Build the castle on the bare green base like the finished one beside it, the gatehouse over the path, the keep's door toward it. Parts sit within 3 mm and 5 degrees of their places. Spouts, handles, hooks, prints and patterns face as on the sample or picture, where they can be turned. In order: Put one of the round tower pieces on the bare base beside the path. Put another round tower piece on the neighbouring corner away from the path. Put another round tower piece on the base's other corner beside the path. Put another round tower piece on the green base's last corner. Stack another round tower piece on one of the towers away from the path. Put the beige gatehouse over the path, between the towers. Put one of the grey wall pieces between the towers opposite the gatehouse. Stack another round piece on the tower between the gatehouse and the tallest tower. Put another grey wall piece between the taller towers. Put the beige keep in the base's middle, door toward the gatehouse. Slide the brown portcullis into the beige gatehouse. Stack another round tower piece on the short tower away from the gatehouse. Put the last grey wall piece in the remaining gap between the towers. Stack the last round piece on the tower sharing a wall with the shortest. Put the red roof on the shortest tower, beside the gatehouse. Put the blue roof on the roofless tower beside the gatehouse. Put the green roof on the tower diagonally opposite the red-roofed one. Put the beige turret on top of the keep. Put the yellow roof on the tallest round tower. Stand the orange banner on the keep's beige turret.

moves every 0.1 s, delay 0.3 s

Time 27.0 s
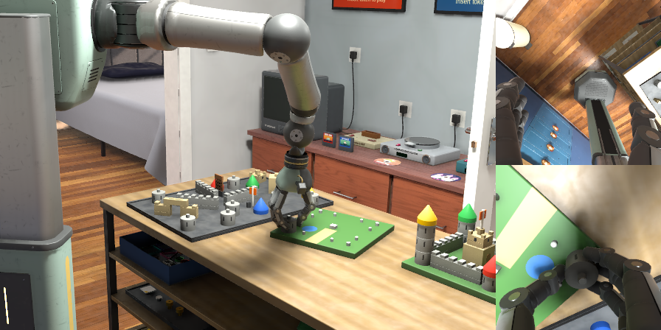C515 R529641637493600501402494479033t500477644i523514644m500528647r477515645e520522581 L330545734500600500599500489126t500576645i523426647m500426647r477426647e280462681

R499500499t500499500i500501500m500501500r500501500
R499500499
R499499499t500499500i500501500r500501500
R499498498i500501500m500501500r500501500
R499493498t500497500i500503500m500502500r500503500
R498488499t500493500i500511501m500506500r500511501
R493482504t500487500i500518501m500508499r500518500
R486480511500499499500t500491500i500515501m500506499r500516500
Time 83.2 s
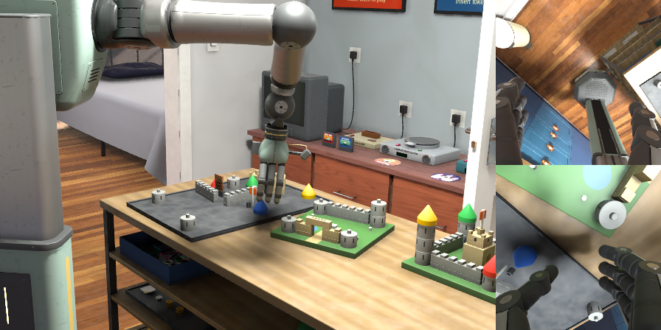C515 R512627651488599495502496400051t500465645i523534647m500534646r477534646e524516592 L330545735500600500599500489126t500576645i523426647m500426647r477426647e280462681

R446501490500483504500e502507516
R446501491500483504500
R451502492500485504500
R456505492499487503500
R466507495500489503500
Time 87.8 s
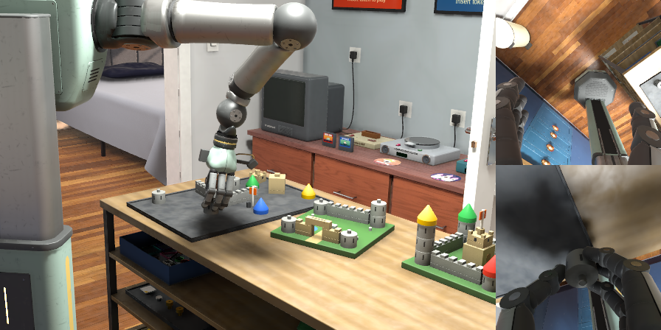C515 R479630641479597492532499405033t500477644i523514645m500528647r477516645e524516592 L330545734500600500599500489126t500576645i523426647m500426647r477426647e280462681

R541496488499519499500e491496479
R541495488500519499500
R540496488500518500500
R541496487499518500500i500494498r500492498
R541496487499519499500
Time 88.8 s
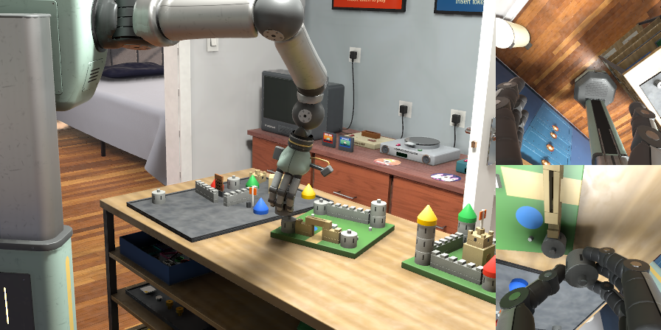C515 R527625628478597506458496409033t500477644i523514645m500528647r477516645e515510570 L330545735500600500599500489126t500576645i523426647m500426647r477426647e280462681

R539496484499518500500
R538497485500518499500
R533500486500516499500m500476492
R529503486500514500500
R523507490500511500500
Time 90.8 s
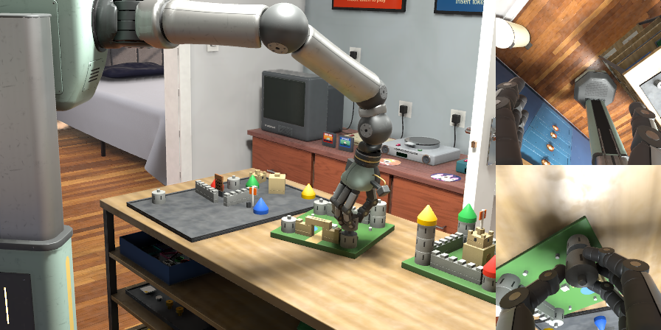C515 R564630613485598516413494451033t500477644i523514645m500528647r477516645e518516575 L330545735500600500599500489126t500576645i523426647m500426647r477426647e280462681

R499506499
R499506499
R499506499
R499504499
R499503499m500475491
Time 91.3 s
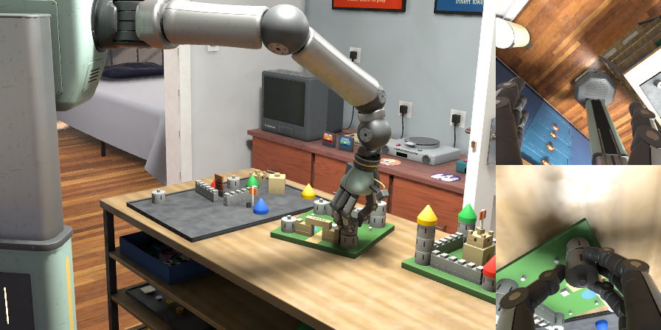C515 R564633613485598515412494452033t500477644i523514645m500528647r477516645e518517577 L330545735500600500599500489126t500576645i523426647m500426647r477426647e280462681

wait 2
R499502499t500512497i500498500m500487497r500497499
R499501499t500499500i500499500m500500501r500499500
R499500499i500501500r500501500
Rm500501500
R499499499t500499500i500502500r500501500
R499497499m500501499r500501500
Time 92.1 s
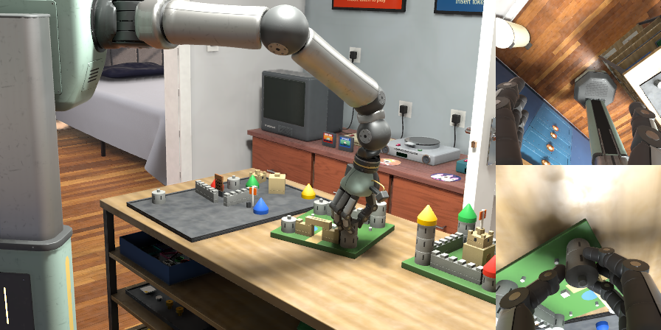C515 R564633613485598515412494452035t500477644i523515646m500529647r477516646e518518577 L330546735500600500599500489126t500576645i523426647m500426647r477426647e280462681

R499493499t500495500i500506500m500504499r500506500
R498488500t500490500i500516501m500508499r500515500
R493484506500503500500t500488500i500519500r500519500
R488483513499506500500t500501501i500505501m500497500r500502501
R480487524498510499500t500504501i500497501m500490500r500497501
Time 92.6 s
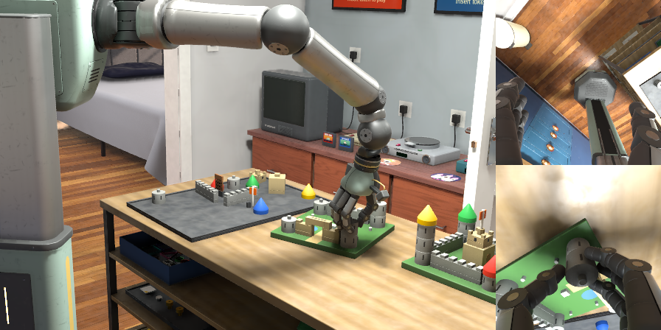C515 R564632613485598515412494452040t500474644i523517646m500532647r477519646e518517577 L330545735500600500599500489126t500576645i523426647m500426647r477426647e280462681

R473491535498515499500t500504501i500496501m500488500e496506491
R469495541498517499500t500505500i500495500m500493500r500496500e499510496
R469499542498518499500t500505500i500496500m500495500r500496500e503509504
R467501544498519500500t500503499i500498499m500499499r500498499e504509510
R467501543498519500500t500508498i500495499m500496499r500495499e508509516
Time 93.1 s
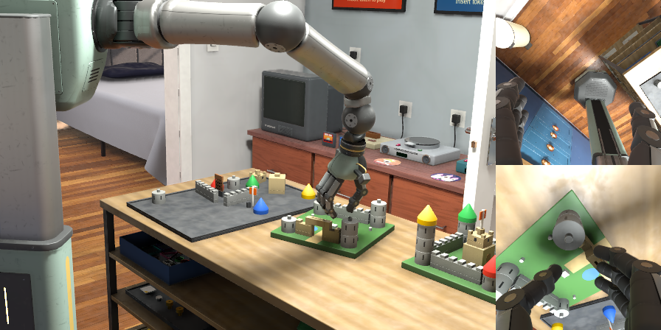C515 R558626621488598514407494463044t500470645i523528647m500531647r477528647e516516572 L330545734500600500599500489126t500576645i523426647m500426647r477426647e280462681

R467500542497518500500t500501500i500499500m500499500r500499500
R468500542497518500500t500505499i500498500m500497500r500498500
R468500543498519500500t500499501i500501501m500499501r500500501
R467501543498519501500m500499500
R466500544498519501500
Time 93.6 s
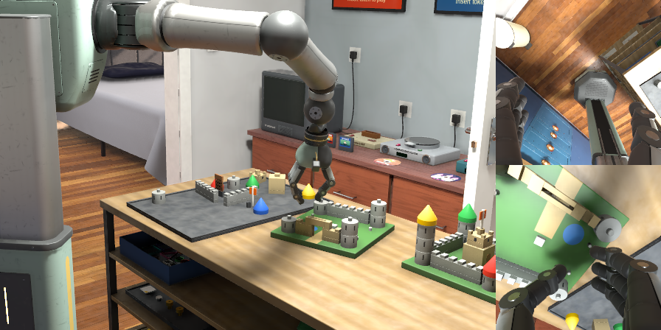C515 R540626647494599512400494500030t500477644i523522646m500524646r477523646e519521578 L330546735500600500599500489126t500576645i523426647m500426647r477426647e280463681

R467500543497519501500
R468500543498519501500
R468501542498518501500
R468501542498518501500e501495557
R469501542498518502500e496494558
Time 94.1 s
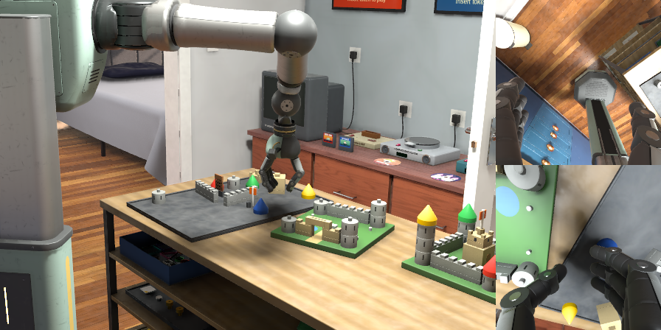C515 R523627672497600508406494535029t500476645i523523647m500523647r477523647e525521600 L330546735500600500599500489126t500576645i523426647m500426647r477426647e280462681

R471502539498517502500e492497553
R474506532498515501500e490500547
R480510524499512501500
R485512518500509501500
R492510509
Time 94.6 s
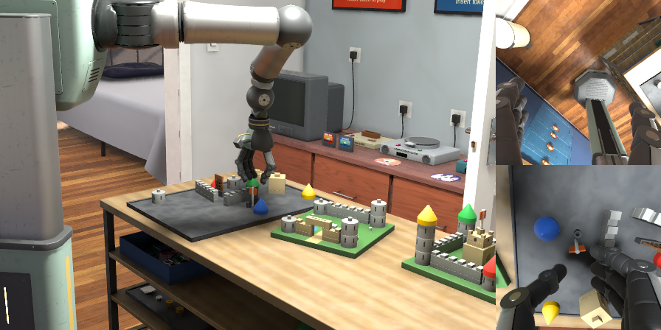C515 R509628693497600505421494561029t500476645i523523647m500523646r477523647e525519630 L330546735500600500599500489126t500576645i523426647m500426647r477426647e279462681

R497507503
R499503500
R499501499500500500500
R499499499
hold
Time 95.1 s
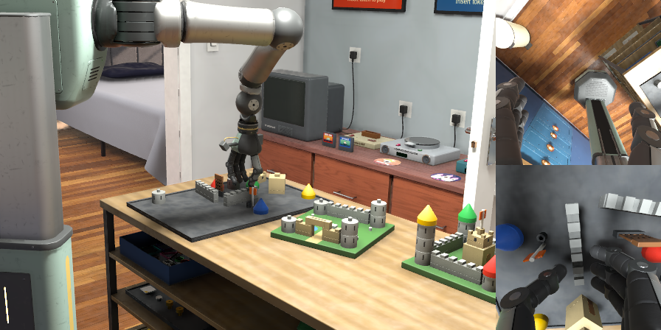C515 R501633704497600504432495574029t500476645i523523647m500523646r477523647e522521642 L330546735500600500599500489126t500576645i523426647m500426647r477426647e279462681

hold
hold
R499504498
R499509498
R500514499
R500516499t500502500i500497500m500499500r500497500
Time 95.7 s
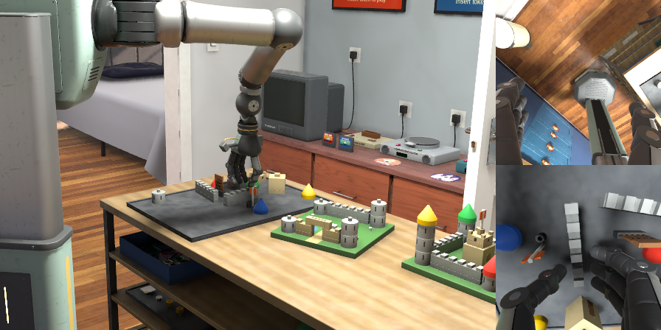C515 R501634704496600504432495574029t500476645i523523647m500523646r477523647e521521642 L330546735500600500599500489126t500576645i523426647m500426647r477426647e279462681

R499513498t500505500i500494500m500495500r500494500
R499507499t500505500i500494500r500494500
R500502499t500505500i500494499m500495500r500494499
Rt500505500i500494499m500495500r500494499
R499499499t500505500i500494500m500495500r500494500
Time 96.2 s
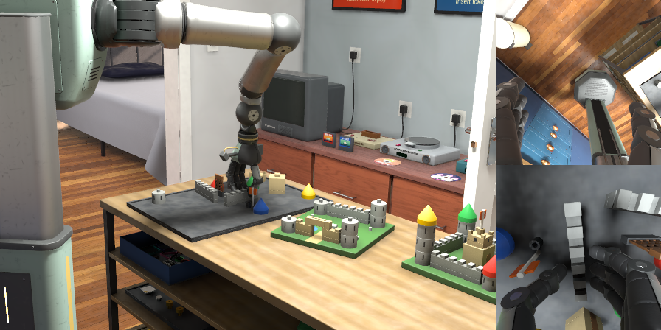C515 R501641704496600504432495574027t500477645i523521647m500522646r477521647e520524644 L330546735500600500599500489126t500576645i523426647m500426647r477426647e279462681

Rt500505500i500495500m500495500r500495500
Rt500501500i500500499m500495500r500499500
Ri500501499m500495500r500501499
R499499499t500507498i500496499m500498499r500496499
R499494499t500517493i500491498m500494497r500491497
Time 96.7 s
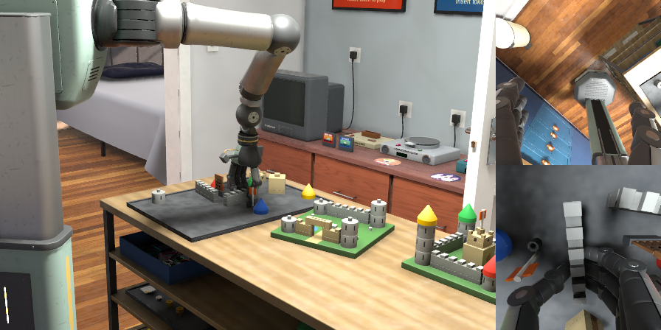C515 R501642704496600504432495574014t500483646i523514647m500514647r477513647e520524645 L330545735500600500599500489126t500576645i523426647m500426647r477426647e279462681

R499486499t500525488i500486496m500489495r500486495
R500475499t500526486i500485494m500487494r500486494
R502466497t500525487r500486494
R509464491500499500500
R516467484
R526473475500498500500
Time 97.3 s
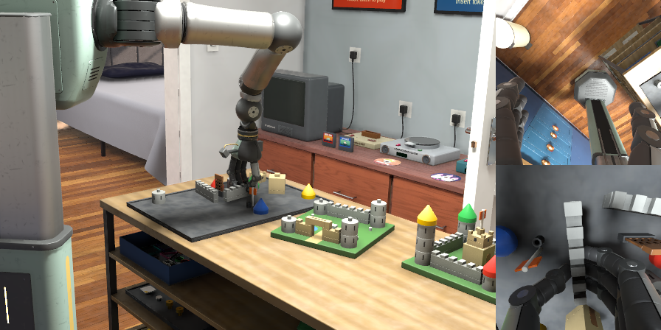C515 R501637704496600504432495574010t500485645i523513647m500513646r477512647e521522642 L330546735500600500599500489126t500576645i523426647m500426647r477426647e279462681

R535478468500497500500
R539485464500497501500
R540490463500497500500
R540494463500497500500
R541496463500497500500e499506465
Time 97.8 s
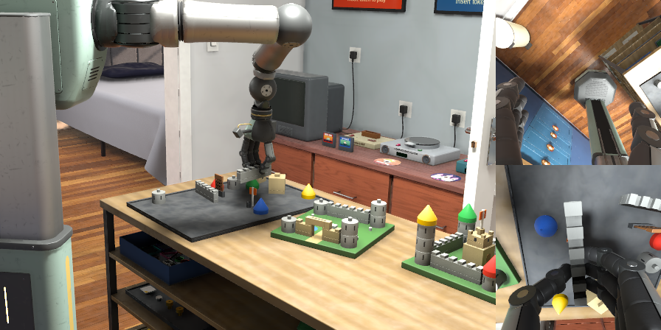C515 R512621693496600504430494571010t500485645i523513647m500513646r477512647e526518624 L330546735500600500599500489126t500576645i523426647m500426647r477426647e279462681

R540498463500496500500e497508470
R541498462500496500500e496507471
R540497464500497500500e496504477
R540498463500497500500
R540498463500497500500
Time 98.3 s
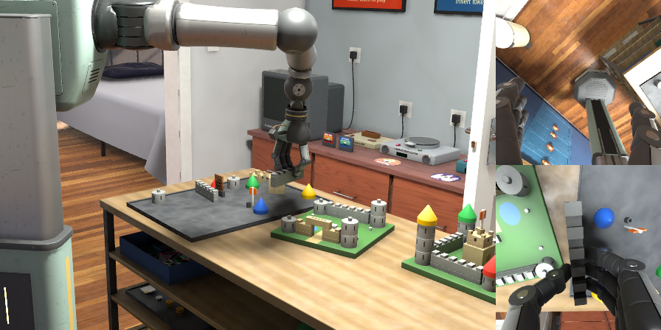C515 R534618673495600505426493567010t500485645i523513647m500513646r477512647e526520602 L330546735500600500599500489126t500576645i523426647m500426647r477426647e279462681

R540498463500497499500
R540498463500497499500
R539498465500497500500
R537500466500497500500
R533504470500497499500
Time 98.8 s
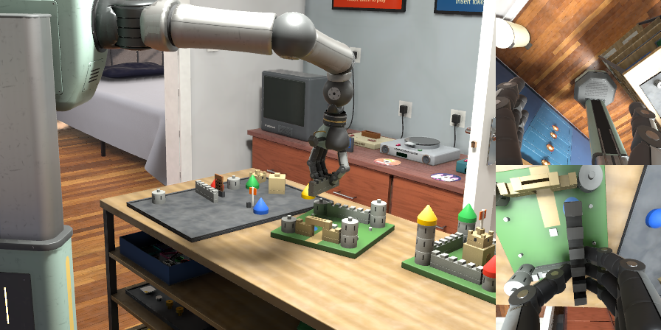C515 R557618653493600505422492562010t500485645i523513647m500513646r477512647e523521591 L330545735500600500599500489126t500576645i523426647m500426647r477426647e279462681

R526509476500498499500
R518514483
R508520490500499500500t500524488i500484493r500485494
R502526496
R500527499500500499500
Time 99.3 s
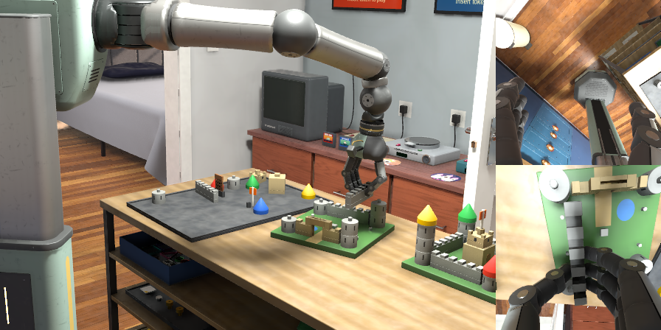C515 R576620636493600505419491558010t500485645i523513647m500513646r477512647e524520594 L330545735500600500599500489126t500576645i523426647m500426647r477426647e279462681

R499525499
R498518499
R498510499
R499504499
R499500498
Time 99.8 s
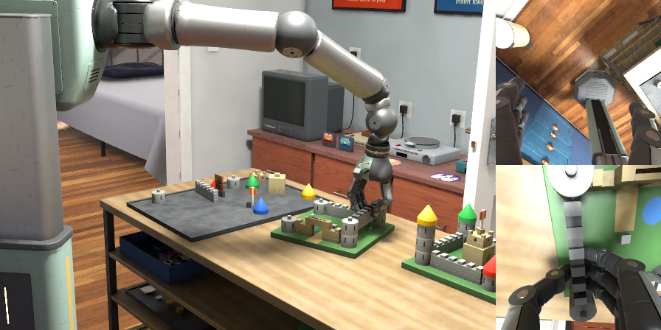C515 R578632634493600505419491558010t500485645i523513647m500513646r477512647e525521601 L330546735500600500599500489126t500576645i523426647m500426647r477426647e279462681

hold
hold
hold
hold
hold
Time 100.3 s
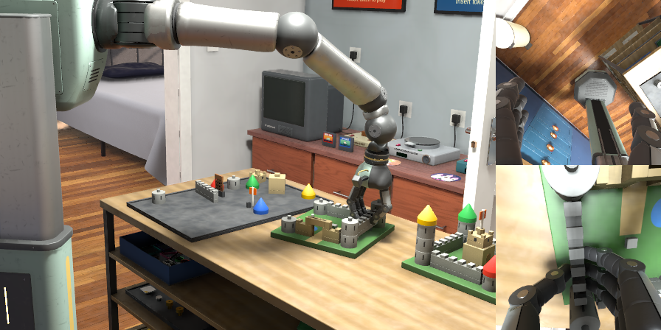C515 R578637634493600505419491558010t500485645i523513647m500513646r477512647e526521602 L330546735500600500599500489126t500576645i523426647m500426647r477426647e279462681

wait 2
R498498500
R498499500499499501500
R498501500
R498502501
R498502501
R498503499
R499505498
R499506499
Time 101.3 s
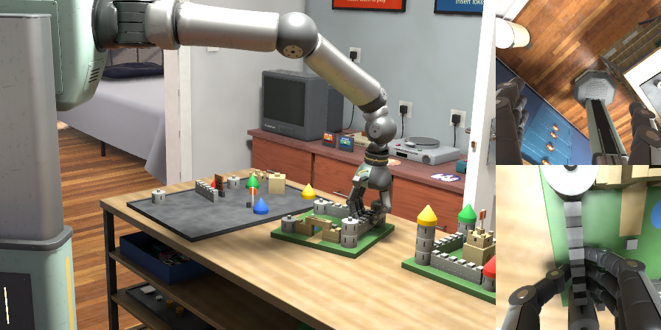C515 R578637634492600504418491557010t500485645i523513647m500513646r477512647e526522604 L330546735500600500599500489126t500576645i523426647m500426647r477426647e279462681

R499506499
R499505499
R499503499
hold
hold
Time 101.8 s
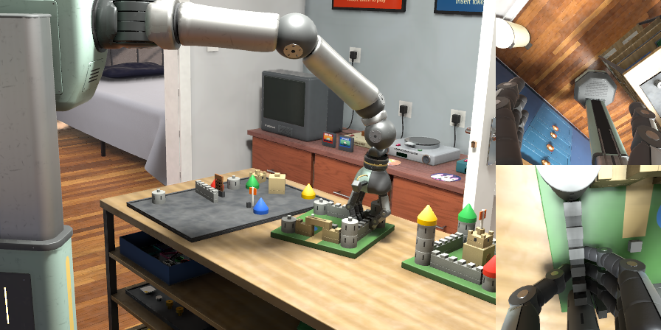C515 R578641634492600504418491557010t500485645i523513646m500513646r477512647e526522607 L330546735500600500599500489126t500576645i523426647m500426647r477426647e279462681

hold
R499501499t500512495i500492497m500494498r500492497
R499499499t500499500i500499500m500499500r500499500
R499499499i500501500m500501500r500501500
R499499499
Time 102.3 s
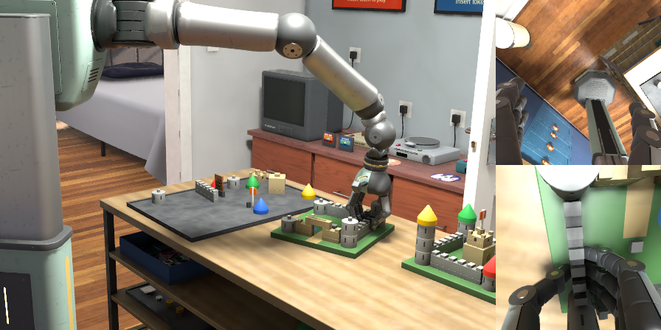C515 R578641634492600504418491557010t500485645i523513646m500513646r477512647e526522607 L330546735500600500599500489126t500576645i523426647m500426647r477426647e280462681

R499498499t500500499i500501500m500501500r500501500
R499496499t500499500i500501500m500501500r500501500
R499492499t500496500i500505500m500505500r500505500
R498487499t500491500i500509500m500508500r500509500
R497480502t500493500i500507500
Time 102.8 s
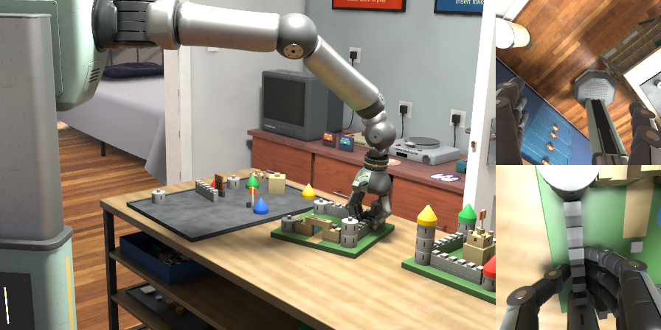C515 R578640634492600504418491557015t500482645i523515647m500515647r477514647e526522607 L330545735500600500599500489126t500576645i523426647m500426647r477426647e280462681

R495475505500499500500t500500499i500501500m500501500r500501500
R489476516499497500500t500499500i500501500m500502500r500501500
R483480526499495500500t500497500i500504500m500504500r500504500
R477485538500494499500t500492500i500508500m500509500r500508500
R473490543500493499500t500489500i500511500m500511500r500511500
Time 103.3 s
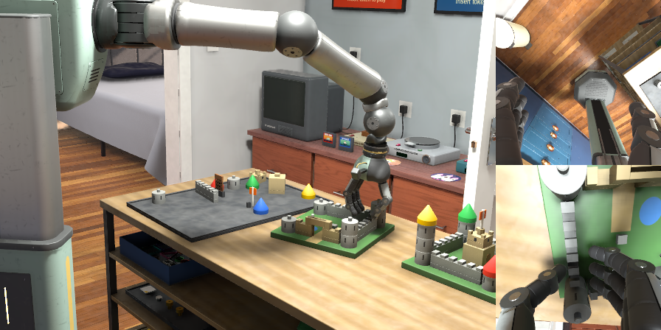C515 R577631636492600504418491556027t500477645i523521647m500521647r477521647e525521601 L330545735500600500599500489126t500576645i523426647m500426647r477426647e279462681

R471494546499493499500t500488500i500512500m500512500r500512500
R471497546499493499500t500488500i500512500m500512500r500512500
R471498545500492499500t500491500
R472497545500492499500t500494500
R472497545500493499500
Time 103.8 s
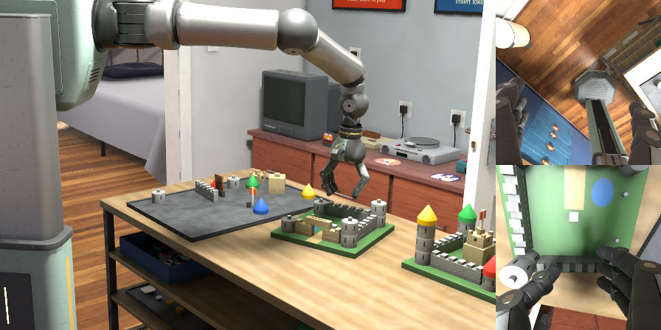C515 R564626658494600502411494546049t500466645i523533647m500533647r477533647e526520605 L330546735500600500599500489126t500576645i523426647m500426647r477426647e280462681

R471497545500493499500
R471497546500493499500
R472497546500493499500
R471497546500492499500
R471497545500493499500
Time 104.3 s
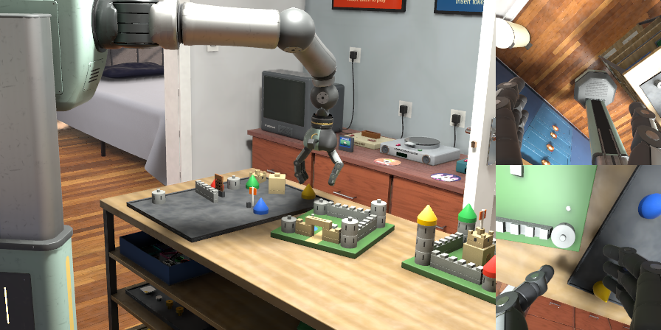C515 R549625684496600500406496533063t500459645i523539647m500540647r477539647e526520621 L330545735500600500599500489126t500576645i523426647m500426647r477426647e279462681

R471497545500493499500
R472498544501493499500
R474499541501493499500
R477501536500494498500
R482504528500496499500
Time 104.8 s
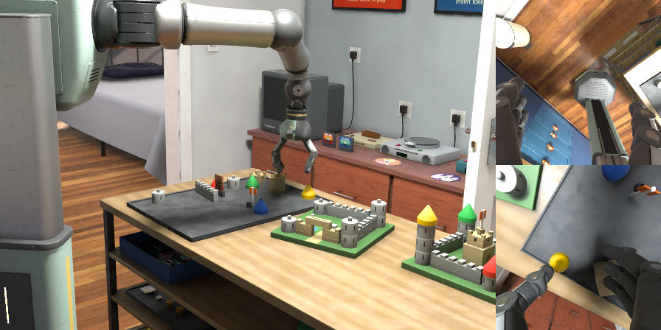C515 R535624709498600499402498519063t500459645i523539647m500540647r477539647e521521642 L330546735500600500599500489126t500576645i523426647m500426647r477426647e279462681

R487507520500497499500
R492508511501498499500
R496507504
R499503500
hold
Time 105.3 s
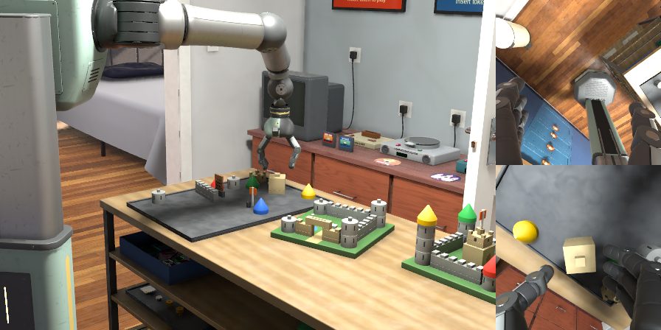C515 R526627726500600499401500511063t500459645i523539647m500540647r477539647e513524660 L330546735500600500599500489126t500576645i523426647m500426647r477426647e279462681

R500499498500500500500
R499499499
hold
R499499499
R499504498
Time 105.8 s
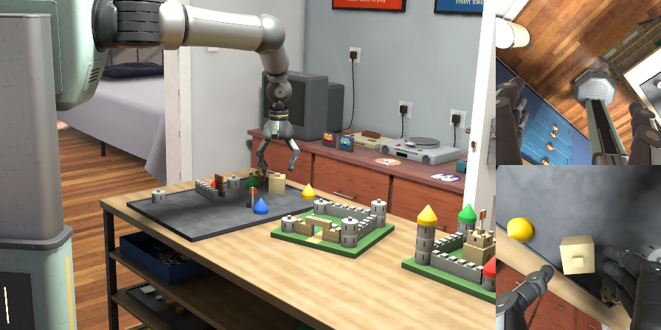C515 R525628727500600500401500510063t500459645i523539647m500540647r477539647e512525661 L330545735500600500599500489126t500576645i523426647m500426647r477426647e279462680

R499510498
R499516499
R499518499t500502500i500498500m500498500r500498500
R499515499t500505500i500495500m500495500r500495500
R499508499
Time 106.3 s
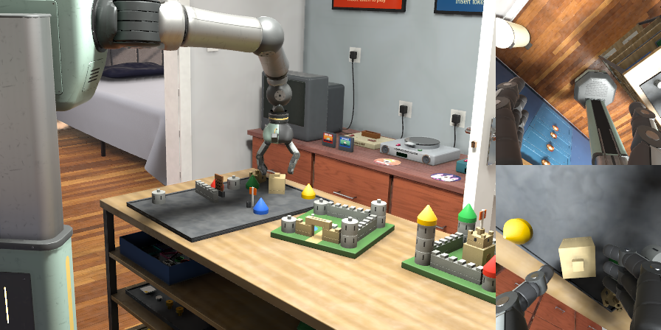C515 R525632727500600500401500510063t500459645i523539647m500540647r477539647e511526661 L330545735500600500599500489126t500576645i523426647m500426647r477426647e279462681

R499503499t500505500i500495500m500495500r500495500
Rt500505500i500495500m500495500r500495500
Rt500505500i500495500m500495500r500495500
Rt500505500i500494500m500495500r500494500
Rt500502500i500494500m500495500r500494500
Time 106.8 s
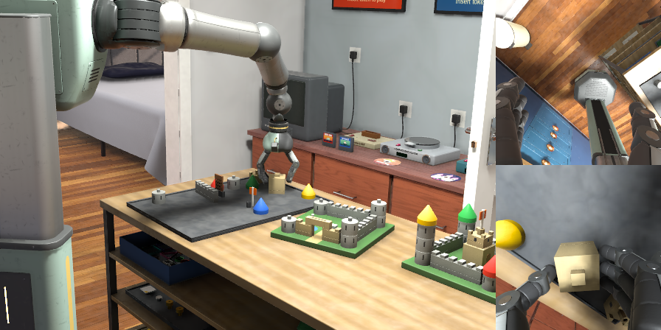C515 R525638727500600500401500510052t500464645i523534647m500534647r477534647e510530663 L330546735500600500599500489126t500576645i523426647m500426647r477426647e279462681

Rt500501500i500499500m500499500r500499500
R499498499t500511498i500496499m500496499r500495499
R499494498t500522494i500491497m500492498r500491497
R499488498t500528491i500487496m500487497r500486496
R500481495500498500500i500486496
R503476489500497500500t500527491i500485496m500486496r500485496
R508476478500493500500
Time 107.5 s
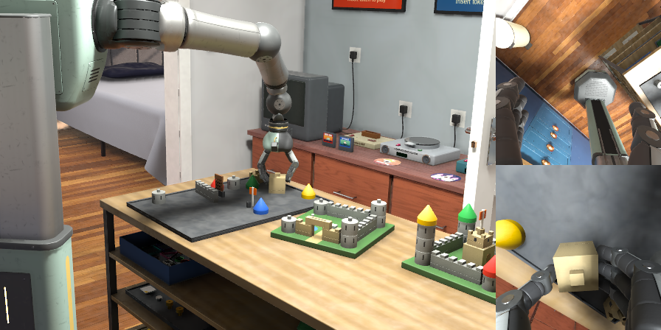C515 R525637727500600500401500510045t500467645i523530647m500530647r477530647e510530663 L330546735500600500599500489126t500576645i523426647m500426647r477426647e279462681

R513479466500488500500
R516485457500484500500
R518490452500483500500e519489460
R519493450500483501500
R519495450500482501500
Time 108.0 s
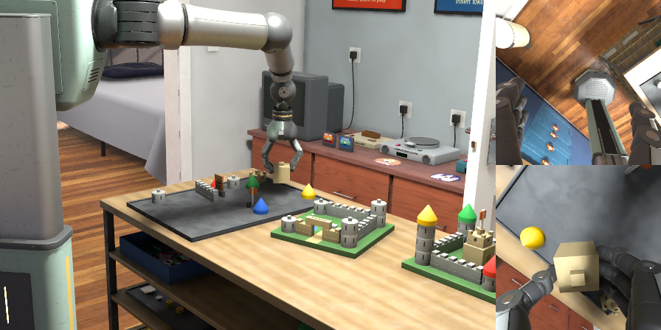C515 R529626718500600500400500499044t500468645i523530646m500530646r477530647e517523652 L330546735500600500599500489126t500576645i523426647m500426647r477426647e279462681

R519496450499482500500
R519495450499482500500
R518495451500483500500
R519495451500483500500
R519495450500482500500
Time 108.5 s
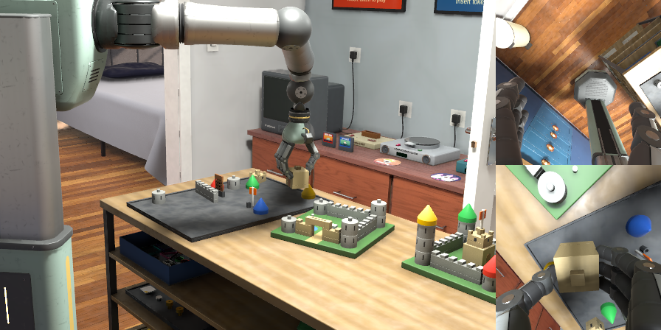C515 R539623692499600500406499466044t500468645i523530646m500530646r477530647e525519626 L330545735500600500599500489126t500576645i523426647m500426647r477426647e279462681

R519496450500482500500
R519499450500482500500
R518502451499482500500e494502467
R516507457500484499500e495503474
R513512464500487499500e496501482
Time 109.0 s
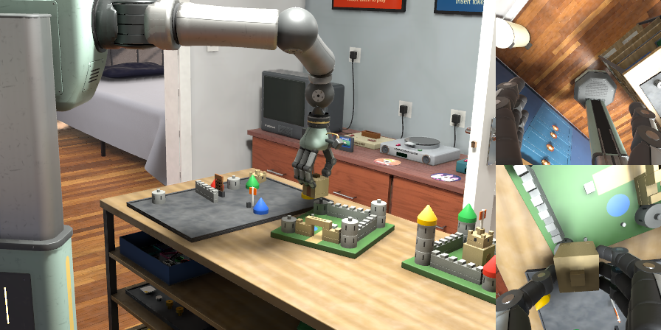C515 R549622665499600500422499438044t500468645i523530646m500530646r477530647e526519602 L330545735500600500599500489126t500576645i523426647m500426647r477426647e279462681

R509516475500491500500e498500493
R505518485500495500500
R502514493
R500509497
hold
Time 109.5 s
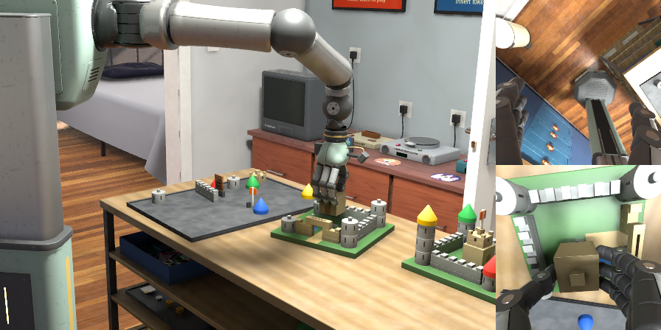C515 R557627644499600500441499419044t500468645i523530646m500530646r477530647e523520590 L330545734500600500599500489126t500576645i523426647m500426647r477426647e279462681

hold
hold
R498501499
R498504500500500499500
R499505500
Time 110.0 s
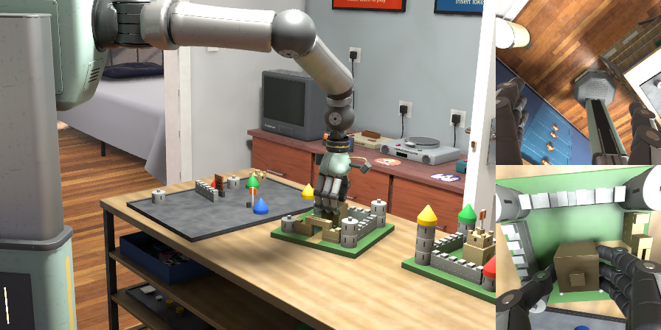C515 R558632642499600500442499418044t500468645i523530646m500530646r477530647e523520591 L330546735500600500599500489126t500576645i523426647m500426647r477426647e279462681

R499504499
R499505499
R499506499
R499506499
R499506499
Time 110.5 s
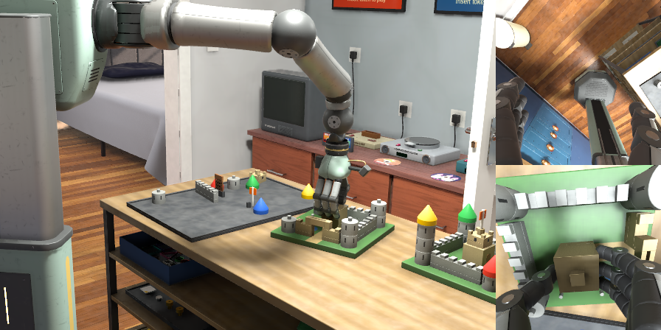C515 R558634643500600499442500418044t500468645i523530646m500530646r477530647e523520592 L330546735500600500599500489126t500576645i523426647m500426647r477426647e279462681

R499505499
hold
hold
R499501499t500514497i500493499m500493499r500492499
R499500499t500499500i500499500m500499500r500499500
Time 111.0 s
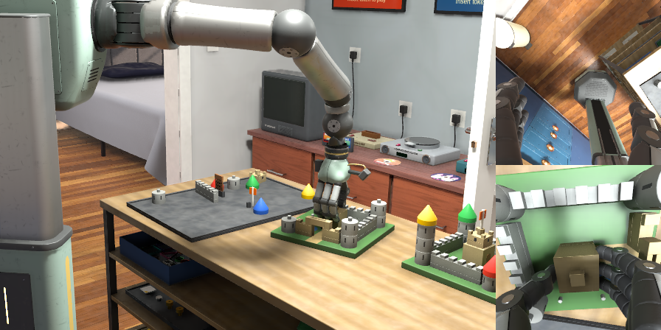C515 R558636643500600500442500418044t500468645i523530646m500530646r477530646e524520593 L330546735500600500599500489126t500576645i523426647m500426647r477426647e280462681

R499500499i500501500m500501500r500501500
R499499499
Rt500500499i500501500m500501500r500501500
R499497499t500499500i500501500m500501500r500501500
R499493499t500495500i500505500m500505500r500505500
R499487499t500491500i500509500m500508500r500509500
R499480499t500493500i500507500r500507500
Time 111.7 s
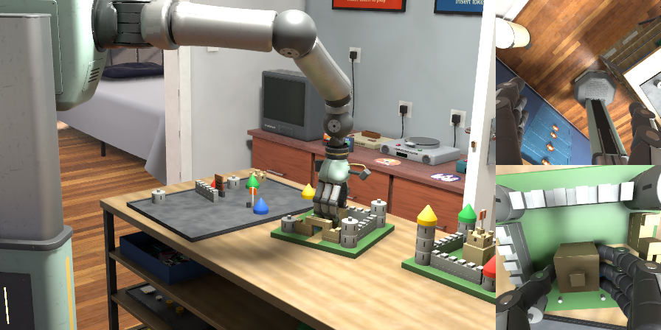C515 R558636643500600499442500418049t500466644i523532647m500532646r477532647e524520593 L330546735500600500599500489126t500576645i523426647m500426647r477426647e280462681

R498476499
R498479499
R499486499
hold
R499498499
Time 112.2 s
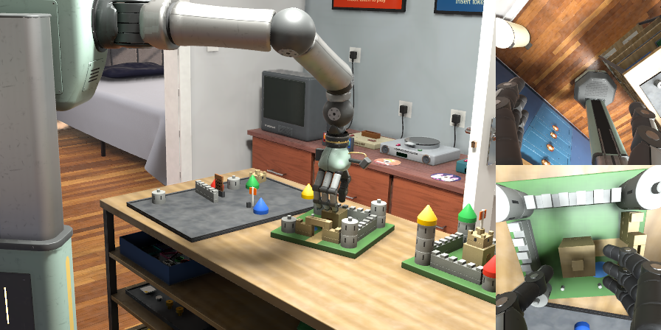C515 R558629643500600500442500418063t500459645i523539647m500539646r477539647e523519589 L330545735500600500599500489126t500576645i523426647m500426647r477426647e279462681

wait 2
Ri500501500r500501500
Rt500495502i500509501m500505502r500509501
Rt500486504i500526500m500516503r500526500
Rt500473502i500543495m500527502r500543495
Rt500473500i500547487m500528499r500547487
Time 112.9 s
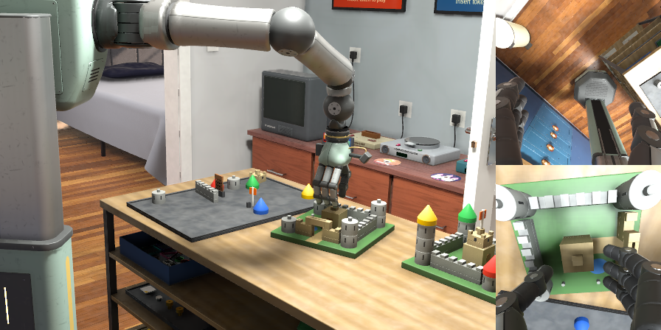C515 R558626642500600500442500418064t500458645i523539647m500540646r477539647e522519588 L330546735500600500599500489126t500576645i523426647m500426647r477426647e279462681

Rt500477497i500536485m500520497r500535485
Rt500488497i500518490
Rt500494498i500511492r500511492
Ri500507494
R499498500t500500499m500499500r500505496
